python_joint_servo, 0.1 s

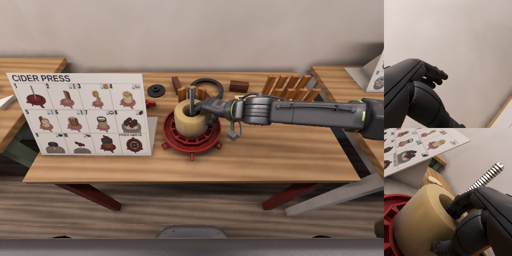R joints 82 49 -104 119 35 -23 48, 486 -36 137, 21 29 -93, 55 75 36, 35, tips 13 16 104, 20 63 105, 5 63 106, -9 36 47, -18 35 43. L joints 84 106 -64 114 127 -36 -26, 451 404 419, 55 -27 -79, -71 34 -61, 81, tips 13 10 103, 18 -89 104, 3 -90 105, -11 -90 102, -24 -88 86. Torso joints 686. Base. Head 0 54. Camera 127 1 586, 58 0 -82, 0 -100 0
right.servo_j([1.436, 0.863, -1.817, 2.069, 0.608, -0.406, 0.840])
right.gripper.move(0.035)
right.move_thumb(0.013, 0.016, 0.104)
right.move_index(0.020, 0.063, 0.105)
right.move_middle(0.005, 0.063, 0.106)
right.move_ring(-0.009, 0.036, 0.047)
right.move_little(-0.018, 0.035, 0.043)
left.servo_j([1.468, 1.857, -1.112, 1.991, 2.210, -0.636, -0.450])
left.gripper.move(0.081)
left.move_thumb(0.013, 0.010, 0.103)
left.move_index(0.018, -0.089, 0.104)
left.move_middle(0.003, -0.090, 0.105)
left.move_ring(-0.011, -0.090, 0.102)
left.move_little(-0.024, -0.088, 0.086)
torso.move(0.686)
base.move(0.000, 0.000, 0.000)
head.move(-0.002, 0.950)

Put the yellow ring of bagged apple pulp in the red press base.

right.servo_j([1.415, 0.863, -1.808, 2.062, 0.588, -0.399, 0.843])
right.gripper.move(0.036)
right.move_thumb(0.013, 0.014, 0.104)
right.move_middle(0.006, 0.063, 0.105)
right.move_ring(-0.009, 0.035, 0.047)
right.move_little(-0.018, 0.034, 0.044)
left.servo_j([1.468, 1.857, -1.114, 1.990, 2.211, -0.635, -0.452])
